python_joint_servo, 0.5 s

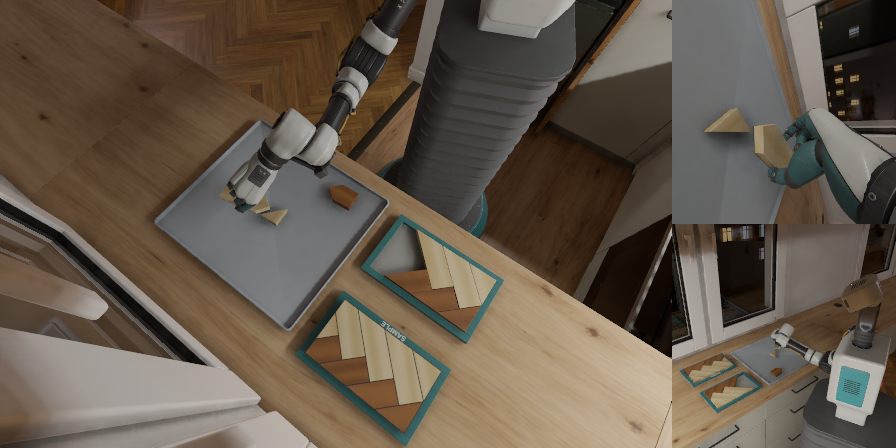R joints 22 25 79 -9 -65 -1, 528 -526 66, -8 -54 -84, 98 -18 2, 29, tips 15 14 125, 15 74 126, 6 44 67, -10 40 59, -21 40 54. Torso joints 442. Base. Camera 883 -207 851, -39 -11 -91, -24 97 -1
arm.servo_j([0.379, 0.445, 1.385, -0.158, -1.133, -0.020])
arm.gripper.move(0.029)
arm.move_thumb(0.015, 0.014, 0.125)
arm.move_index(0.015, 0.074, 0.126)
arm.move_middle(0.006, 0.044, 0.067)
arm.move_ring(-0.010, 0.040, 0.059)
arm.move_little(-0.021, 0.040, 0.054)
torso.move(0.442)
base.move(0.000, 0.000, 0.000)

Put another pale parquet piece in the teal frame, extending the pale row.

arm.servo_j([0.238, 0.429, 1.651, 0.072, -1.099, -0.343])
arm.gripper.move(0.014)
arm.move_thumb(0.015, 0.023, 0.124)
arm.move_index(0.016, 0.065, 0.125)
arm.move_middle(0.006, 0.045, 0.063)
arm.move_ring(-0.011, 0.042, 0.057)
arm.move_little(-0.021, 0.041, 0.052)
